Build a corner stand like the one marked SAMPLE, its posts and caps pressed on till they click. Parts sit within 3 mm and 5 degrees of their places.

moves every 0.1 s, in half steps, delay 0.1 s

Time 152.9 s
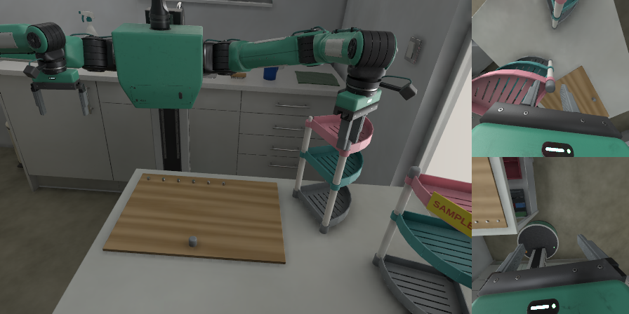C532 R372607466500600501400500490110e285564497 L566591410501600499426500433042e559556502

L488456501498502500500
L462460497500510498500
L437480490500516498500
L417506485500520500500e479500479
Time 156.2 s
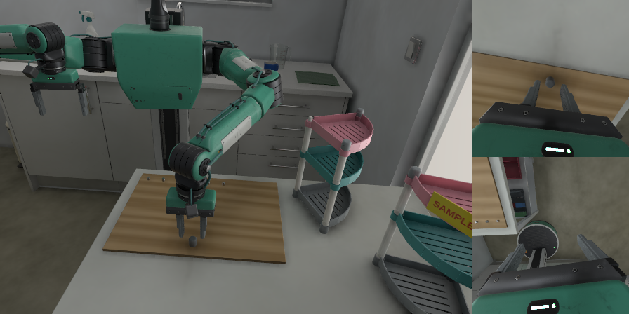C532 R371607466500600501400501490110e285565497 L475651391500600498400500505042e521582472

L502512504
L502524504
L502524504
L500516502
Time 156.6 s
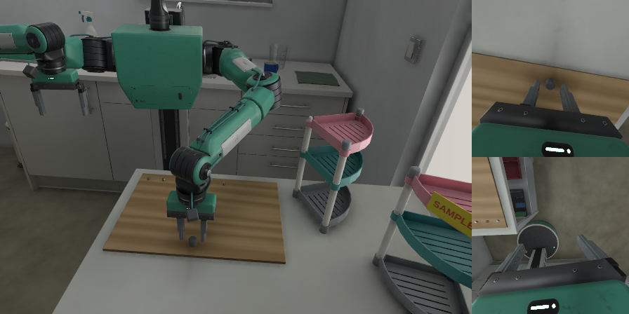C532 R371607466500600501400500490110e285565497 L476655391500600498400500505042e521584472

hold
hold
L502498504500500500460
L502498504500500500460
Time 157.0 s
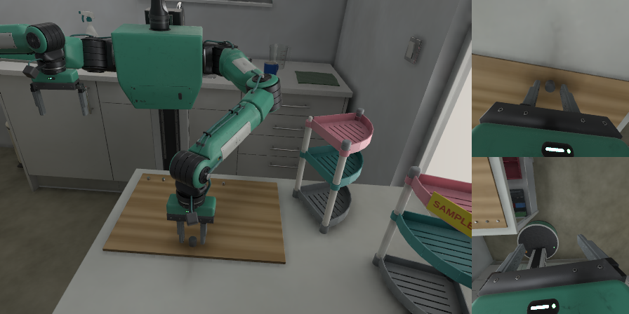C532 R371607466500600501400501490110e285565497 L475656391500600498400500505032e520584472

L502498502500500500468
L502498502
hold
hold
L500480502
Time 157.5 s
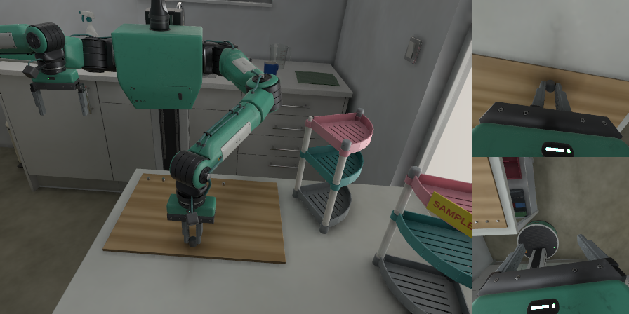C532 R371607466500600501400501490110e285565497 L476656391500600498400500505019e520585472

L502458504
L513434511
L525420520e529454512
L542416531
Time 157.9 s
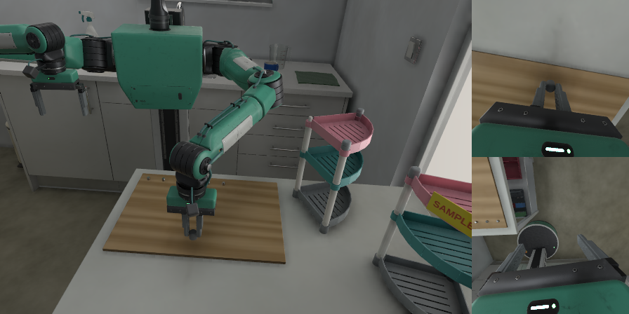C532 R371607466500600501400501490110e285565497 L476649391500600498400500505019e523581473

L553418541
L561422546
L563424548
L565426550e561464544
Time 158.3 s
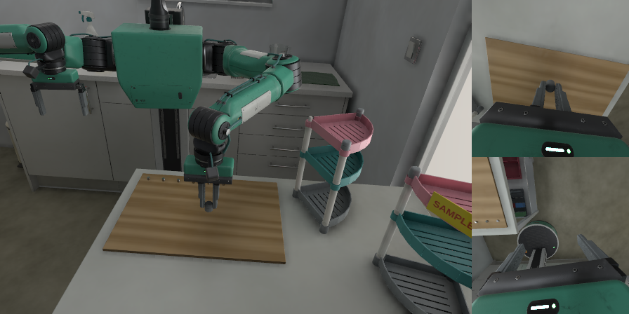C532 R372607466500600501400501490110e285564497 L489629401500600498400500505019e540568483

L568430552e557462546
L568432552
L568432552
L570434554
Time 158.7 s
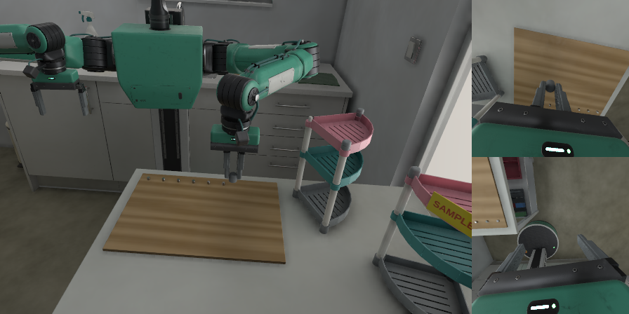C532 R372607466500600501400501490110e285564497 L503614412500600498400500505019e553561494

L570436554
L570436554
L570438554e542482555
L572440553e538484554
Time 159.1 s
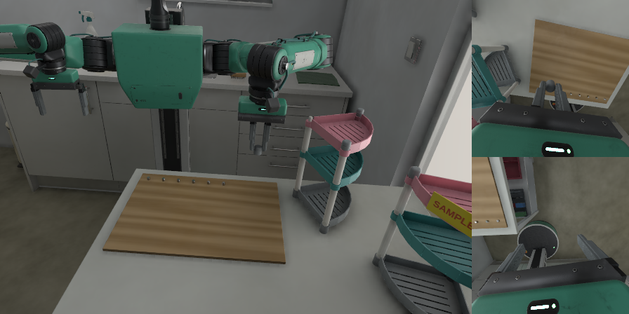C532 R372607466500600501400500490110e285564497 L516602422500600498400500505019e562559504

L572440555e538490556
L572444557e533494552
L574444557e532496554
L574448557e529500552
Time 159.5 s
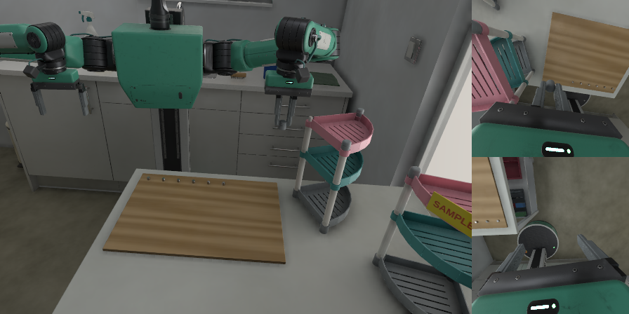C532 R372607466500600501400500490110e285564497 L532589434500600498400500505019e571556517

L572452557e527502550
L568466552e525508548
L555482542e518508537
L532506526
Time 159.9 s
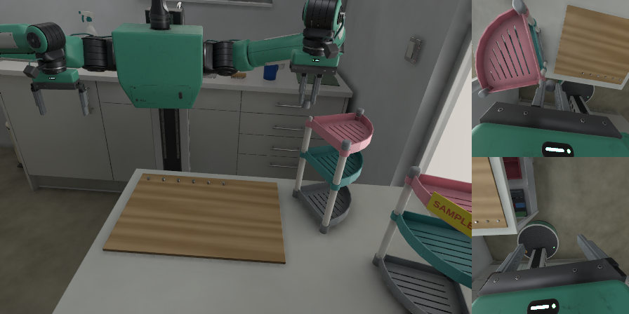C532 R372607466500600501400500490110e285564497 L549579447500600498400500505019e578557532

L511522511
L502518504
hold
hold
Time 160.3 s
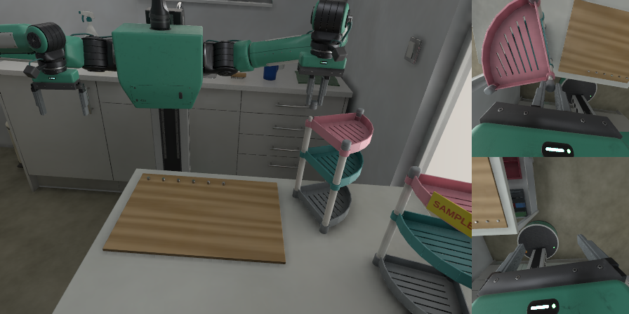C532 R372607466500600501400500490110e285564497 L553583449500600499400500505019e579559533

hold
hold
L498498502
L496498502
hold
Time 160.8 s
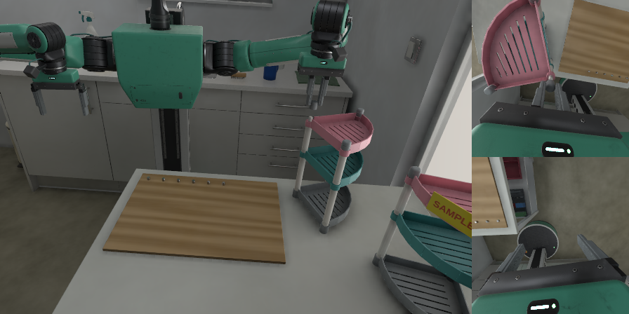C532 R372607466500600501400500490110e285564497 L552582449500600498400500505019e579559533

L496498502
hold
hold
L500514502
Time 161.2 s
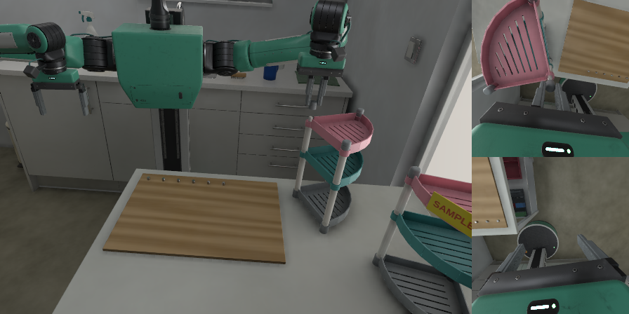C532 R372607466500600501400500490110e285564497 L552582449500600498400500505019e579559533

L500528502
L500526502
L498518502
L498514502
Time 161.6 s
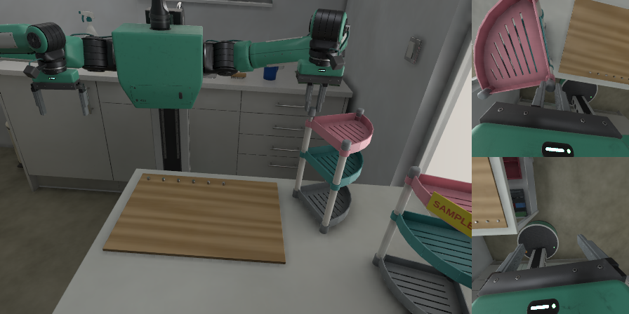C532 R372607466500600501400500490110e285564497 L552588449500600498400500505019e580561534

L498512502
L498506502
hold
hold
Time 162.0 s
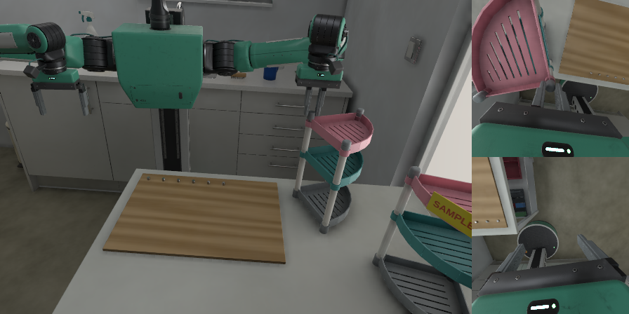C532 R372607466500600501400500490110e285564497 L552590449500600498400500505019e580562534

L498510502
L498520502
L500524502
L500528502
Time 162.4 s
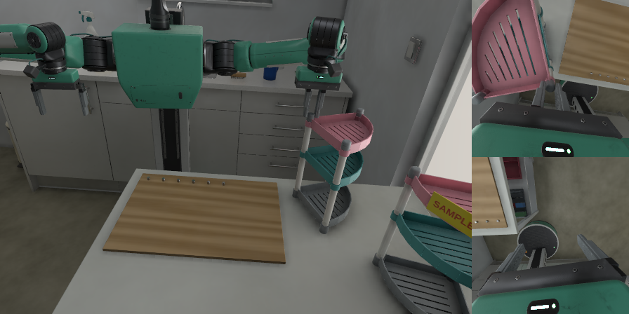C532 R372607467500600500400500490110e285564497 L552591449500600498400500505019e581563535

L500530502
L502528500
L504518500
L504504502
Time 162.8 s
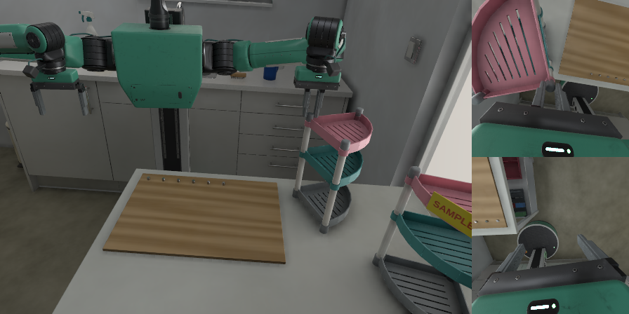C532 R371607466501600501400501490110e285564497 L552591449501600498400501505019e581563534

L502494502
L500484504
L498482504
hold
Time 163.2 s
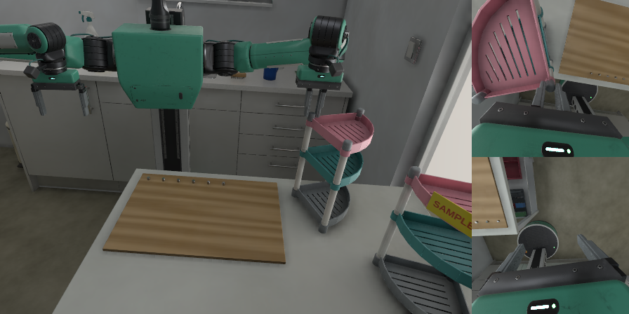C532 R372607466500600501400500490110e285564497 L552590449499600499400499505019e581563534

hold
hold
hold
L490500507e498492500
L483504511
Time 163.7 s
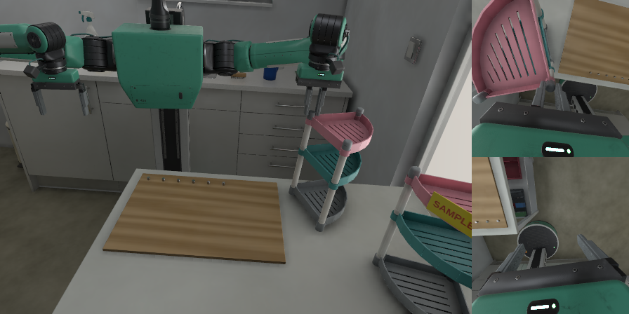C532 R372607466500600501400500490110e285564497 L552590449499600499400499505019e581562535

L485506511
L489506509500500500523
hold
hold
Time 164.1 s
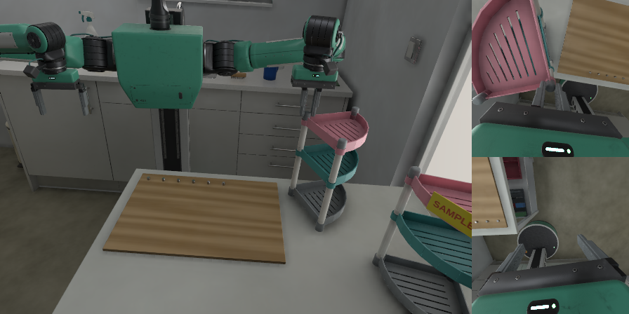C532 R372607466500600501400500490110e285564497 L549591451500600498400501505032e581563535

hold
hold
hold
L498478504
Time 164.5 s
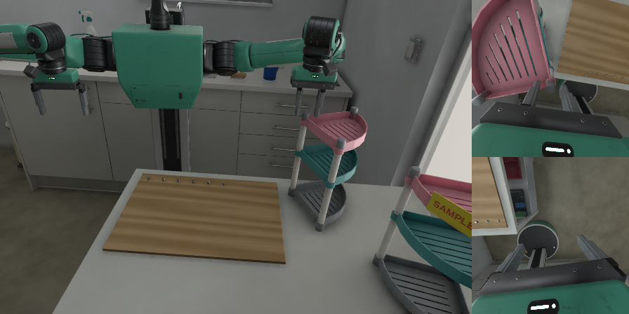C532 R372607466500600501400500490110e285564497 L549591451500600498400500505042e581563535

L496456506500500500503
L489440521
L480436537500500500519
L470436558
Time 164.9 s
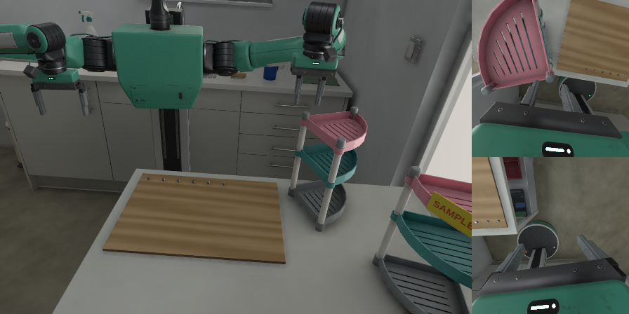C532 R372607466500600501400500490110e285564497 L547580455500600498400500505065e580560536

L465442570500500500505e504484524
L463452575e506488528
L463466573e506492528
L471490554e505498522
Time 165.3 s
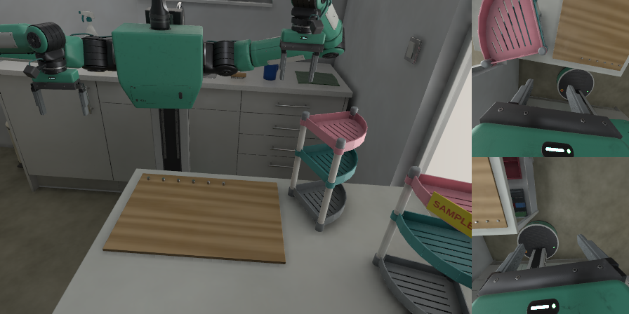C532 R372607466500600501400500490110e285564497 L539570470500600498400500505070e582557542

L482508533
L491510517
hold
hold
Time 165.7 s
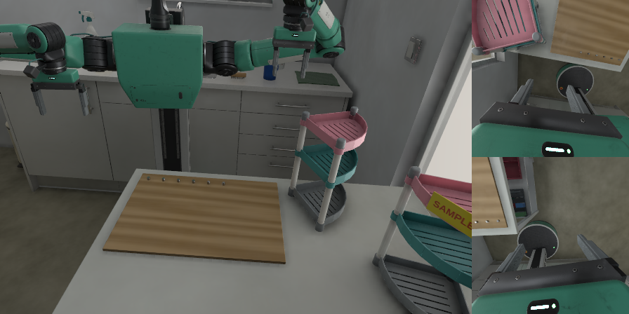C532 R372607466500600501400500490110e285564497 L537572474500600498400500505070e582558545

hold
hold
hold
hold
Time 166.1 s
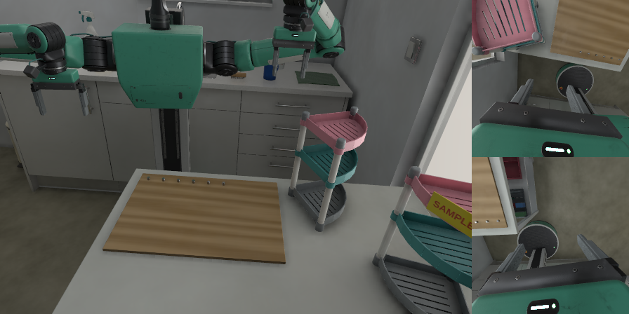C532 R372607466500600501400500490110e285564497 L537572474500600498400500505070e582558545

hold
hold
hold
hold
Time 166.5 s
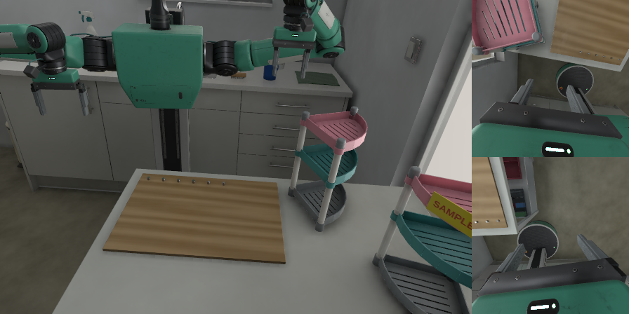C532 R372607466500600501400500490110e285564497 L537572474500600498400500505070e582558545

done
